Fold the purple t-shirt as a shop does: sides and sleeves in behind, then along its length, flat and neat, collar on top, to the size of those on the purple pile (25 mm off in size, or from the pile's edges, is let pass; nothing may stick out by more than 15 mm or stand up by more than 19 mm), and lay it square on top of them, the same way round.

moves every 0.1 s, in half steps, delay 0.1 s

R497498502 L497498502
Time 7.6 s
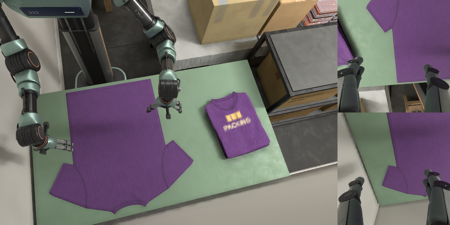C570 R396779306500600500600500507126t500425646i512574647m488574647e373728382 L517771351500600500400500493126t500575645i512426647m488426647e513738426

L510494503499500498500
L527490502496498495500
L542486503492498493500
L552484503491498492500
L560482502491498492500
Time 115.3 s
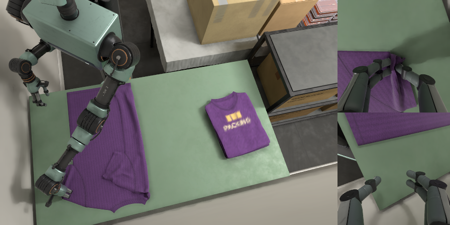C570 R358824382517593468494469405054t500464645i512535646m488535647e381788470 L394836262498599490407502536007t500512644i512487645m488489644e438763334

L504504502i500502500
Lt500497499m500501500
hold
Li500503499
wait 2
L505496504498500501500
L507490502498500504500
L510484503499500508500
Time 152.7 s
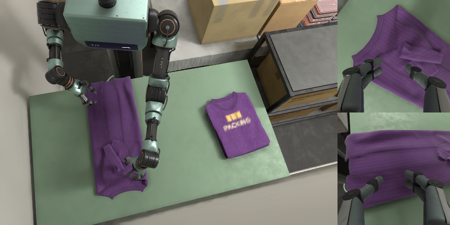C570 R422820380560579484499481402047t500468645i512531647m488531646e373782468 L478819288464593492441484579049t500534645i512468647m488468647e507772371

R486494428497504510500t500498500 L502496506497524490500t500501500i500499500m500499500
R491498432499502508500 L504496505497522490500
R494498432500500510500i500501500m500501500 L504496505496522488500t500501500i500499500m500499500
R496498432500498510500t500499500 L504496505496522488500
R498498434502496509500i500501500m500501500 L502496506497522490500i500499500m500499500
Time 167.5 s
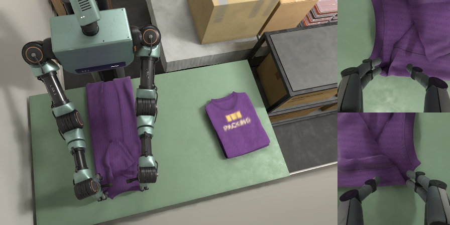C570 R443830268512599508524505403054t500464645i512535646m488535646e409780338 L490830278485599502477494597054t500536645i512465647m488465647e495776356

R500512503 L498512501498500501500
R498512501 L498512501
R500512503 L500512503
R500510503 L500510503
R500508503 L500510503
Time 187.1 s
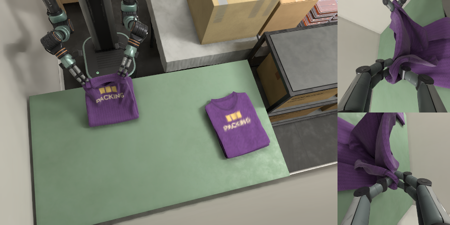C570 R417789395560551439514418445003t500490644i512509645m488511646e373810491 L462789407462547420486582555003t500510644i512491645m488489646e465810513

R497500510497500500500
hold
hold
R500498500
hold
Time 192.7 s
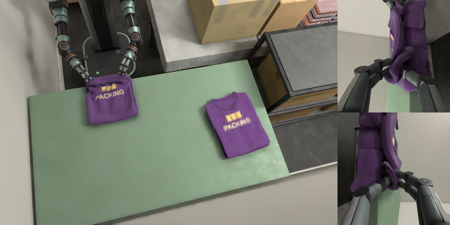C570 R412829415564512424503401487013t500484645i512515646m488515646e358814537 L458829426466512407497599514013t500516645i512486646m488485646e458814558

R497500510503500500500t500495500i500505500m500505500 L498502511501500502500t500505500i500495500m500495500
R497500510506500501500t500497500i500504500m500504500 L498502511504500502500i500496500
R497498510507500502500t500496500i500505500m500504500 L497500510507500502500t500504500i500495500m500495500
R497498510t500496500i500505500m500504500 L497498510506500501500t500504500
R497498512506500501500t500496500i500505500m500504500 L497498512506500501500t500504500i500496500m500495500
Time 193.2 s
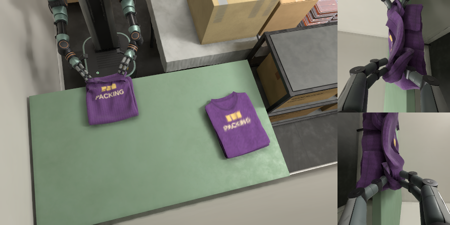C570 R411830417564516424504402483027t500477645i512521647m488522647e357813539 L458830429465515407496598517027t500523645i512478647m488479647e458814559

R497498512507500502500t500496500i500504500m500504500 L497498512507500502500t500504500i500496500
R497498512507500502500t500496500i500504500m500504500 L497498512507500502500t500504500i500496500m500496500
R498498511507500502500t500496500i500504500m500504500 L497496510507500502500t500504500i500496500m500496500
R499496508508500501500t500496500i500504500m500504500 L497496510507500502500t500504500i500496500m500496500
R499496508508500501500t500496500i500504500m500504500 L498496507507500502500t500504500i500496500m500496500
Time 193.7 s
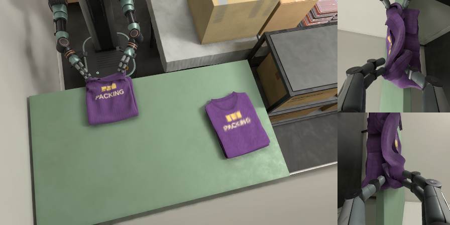C570 R410830420563521425506403478038t500472645i512527647m488527647e357812541 L457830431465519408494597522037t500528646i512473647m488473647e457813561

R498496507508500501500i500504500m500504500 L498498507508500501500t500504500i500496500m500496500
R498496507507500502500t500496500i500504500m500504500 L499496506508500501500i500496500m500496500
R499494506507500502500i500504500m500504500 L499494506507500502500t500504500i500496500m500496500
R501494504508500501500t500496500i500504500m500504500 L499494506507500502500i500496500m500496500
R500494503507500502500t500496500i500504500m500504500 L498496504507500502500t500504500i500496500m500496500
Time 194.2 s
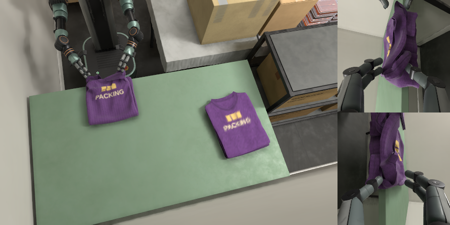C570 R410829422563528427507405470049t500466645i512533647m488533647e358812542 L457829433465525410492595530049t500534646i512467647m488467647e455813562

R498496501506500501500 L500496503506500501500
R498496501503500500500
hold
hold
hold
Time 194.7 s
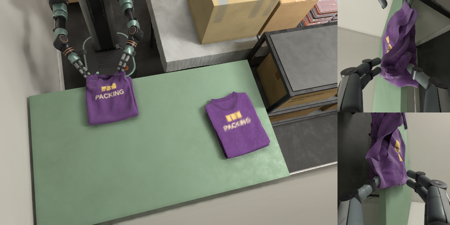C570 R410829422563531428508406467056t500463645i512536647m488536647e358812542 L457829433465528411492594533055t500537645i512464647m488464647e455813561

hold
hold
R501500502
hold
hold
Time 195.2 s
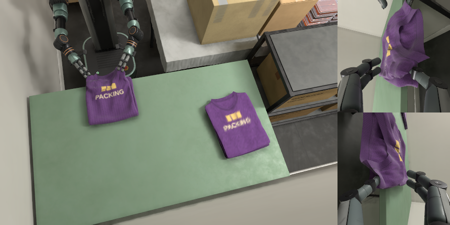C570 R410829422563531428508406467056t500463645i512536647m488536647e359812542 L457829433465528411492594533055t500537645i512464647m488464647e455813561

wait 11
R496502508497498500500t500498500i500502500m500502500 L501502512503500500500t500502500i500498500m500498500
R494506515495498496500t500497500i500503500m500504500 L501506522t500504500i500496500m500496500
R490510520492498496500t500497500i500503500 L503508528503500500500
R491510522492498496500t500496500i500504500m500504500 L507508530t500504500i500496500m500496500
R493510523492498496500 L509510528503498500500
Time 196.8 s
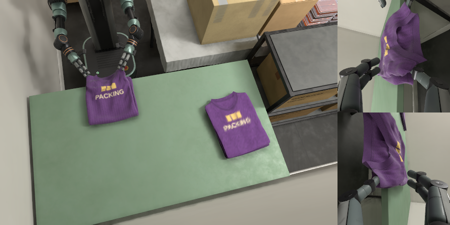C570 R409830424564527428507405470060t500461645i512538647m488538647e356811544 L457830436465530411492593534061t500540645i512462647m488462647e456812565

R494510522490498497500t500497500i500504500m500503500 L512510526504496499500t500503500i500497500m500497500
R494512522492496499500t500498500 L515508526505494496500
R497510522493494500500t500497500i500503500m500503500 L519508525506492491500t500503500i500497500m500497500
R503508523494490502500 L521508524508490484500
R507508522492488503500t500497500i500503500m500504500 L527506522508486481500t500503500i500496500m500496500
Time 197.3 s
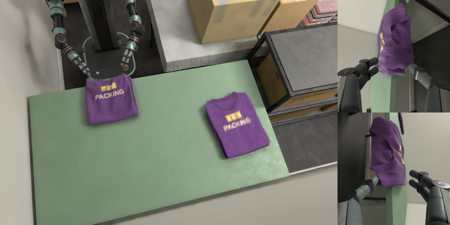C570 R408834430567521429507403478069t500457645i512543647m488542647e351809549 L462834444471535411494592538068t500544645i512458647m488458647e458809573

R511508522494486505500m500503500 L529506521509484478500i500497500m500497500
R516506521494482505500t500497500i500504500m500504500 L532504519509482478500t500503500i500496500m500496500
R520506520495480506500t500497500m500502500 L535504513507480482500t500503500
R520506517495480506500t500496500i500503500m500503500 L537504509504480489500t500504500i500497500m500497500
R521506514496480505500i500502500 L538504507504482495500
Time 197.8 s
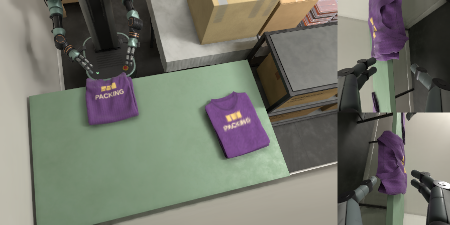C570 R411835435575520437513402484076t500453645i512546647m488546647e350809548 L469835448489544411503590544076t500547645i512454647m488454647e452807576

R521504511495480504500t500497500i500503500m500503500 L538502504503482498500t500503500i500497500m500497500
R524504509496482501500 L538502501503480500500
R523506507497484500500t500497500i500504500m500504500 L540502500503482500500t500503500i500496500m500496500
R525506506499484498500m500503500 L540502500502482499500
R525504506499484498500t500497500i500503500m500503500 L539502498502482499500t500503500i500497500m500497500
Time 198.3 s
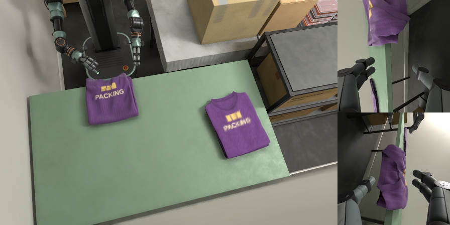C570 R418837439585520451518402491084t500449645i512550647m488550647e351812543 L481836449506547412497588547084t500551646i512450647m488450647e456808577

R524502505499484498500i500502500m500502500 L538502497502482499500i500498500m500498500
R524502505498484497500t500497500i500503500m500503500 L538502497502484499500t500503500i500497500m500497500
R522502503499486496500 L535500496500486500500
R522502503500488497500t500497500i500503500m500503500 L531500494501486502500t500503500i500497500m500497500
R520500503500490497500t500497500i500503500m500503500 L528500494501488502500t500503500
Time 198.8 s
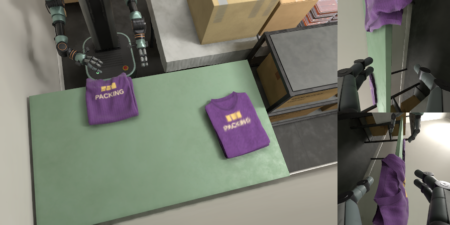C570 R424838440591517462516402494090t500446645i512553647m488553647e353813538 L490837448518548414491588547091t500554646i512447647m488447647e460809575

R517502502500490497500i500502500 L525498493500488500500t500502500i500498500m500498500
R510500500 L516498498
hold
hold
L498498501
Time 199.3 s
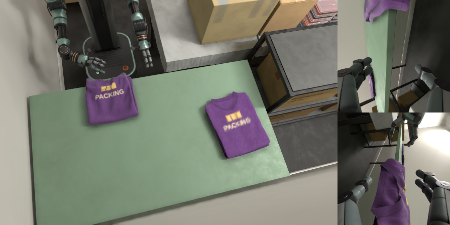C570 R428839440593516468515401495096t500443646i512556647m488556647e356814535 L496837447524548416487588546095t500557646i512444647m488444647e463810573

hold
hold
R498500501 L500500500
hold
L498500501
hold
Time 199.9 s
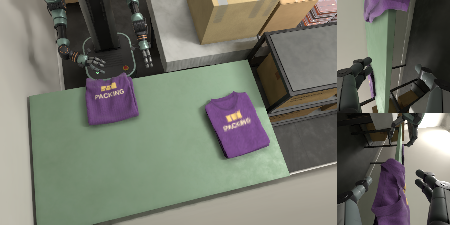C570 R427839440593516468515401495096t500443646i512556647m488556647e356814535 L496837447524548416487588546095t500557646i512444647m488444647e463810573

hold
hold
B498497499
L500498500 B492487495
B483474489
B476462484
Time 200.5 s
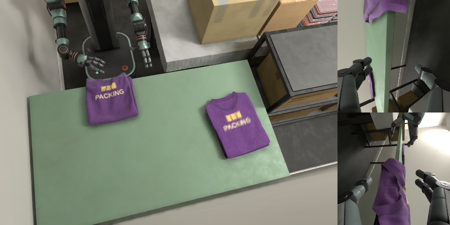C570 R424839441593517467516401495096t500443646i512556647m488556647e350814538 L492838447523549416487587547095t500557646i512444647m488444647e457810574

R488496504 B471454481
B469452480
B471455482
B477465485
B484476490
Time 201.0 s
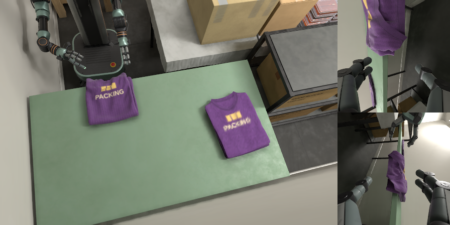C570 R392839450591516461514401494096t500443646i512556647m488556647e328814549 L460837451518548414490588547095t500557646i512444647m488444647e437810579

B494490495
hold
hold
hold
hold
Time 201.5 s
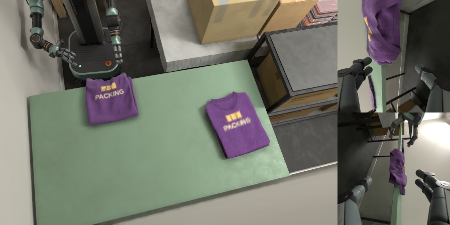C570 R384839452590516459515401494096t500443646i512556647m488556647e321814553 L453838452516548414491588548095t500557646i512444647m488444647e431810581

hold
hold
hold
hold
R501498492i500501500 L502500496t500501500
